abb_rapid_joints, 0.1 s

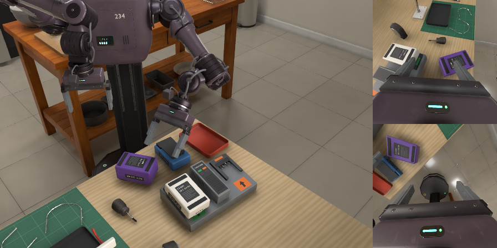R joints 131 12 -118 86 -75 40 159, 509 -52 1070, 0 0 -100, 0 -100 0, 110. L joints 41 31 -14 95 -80 -33 61, 631 157 990, 57 -46 -68, -68 -73 -8, 100. Torso joints 692. Camera 1417 169 1679, -79 6 -61, 9 100 -1
T_ROB_R: MoveAbsJ [130.7,12.2,-118.1,86.0,-75.4,40.5,159.1], vmax, fine, tool0;
T_ROB_R: g_MoveTo 110.0;
T_ROB_L: MoveAbsJ [40.9,31.1,-13.7,94.6,-79.9,-32.6,61.2], vmax, fine, tool0;
T_ROB_L: g_MoveTo 99.9;
Set_torso [691.9];

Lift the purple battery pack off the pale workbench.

T_ROB_L: MoveAbsJ [45.3,33.2,-18.6,90.3,-80.8,-24.1,56.1], vmax, fine, tool0;
